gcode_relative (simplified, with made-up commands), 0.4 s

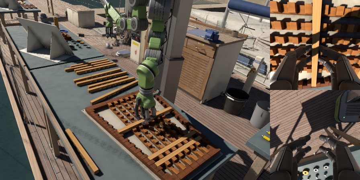R 214 -607 86, 0 0 -100, 0 100 0, 23, tips 18 -19 146, 18 19 146, -18 19 146, -18 -19 146. L 243 558 36, -3 4 -100, -35 93 5, 11, tips 19 14 145, 18 -13 145, -18 -14 146, -18 14 146. Base. Camera 523 1213 633, -27 -81 -52, -96 28 7

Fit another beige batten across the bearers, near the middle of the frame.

T1 G91 G1 X0.0 Y0.0 Z0.0 A0.0 B0.0 C0.0 S22.6
T2 G91 G1 X0.1 Y1.9 Z-5.0 A-2.1 B-1.1 C0.0 S0.0
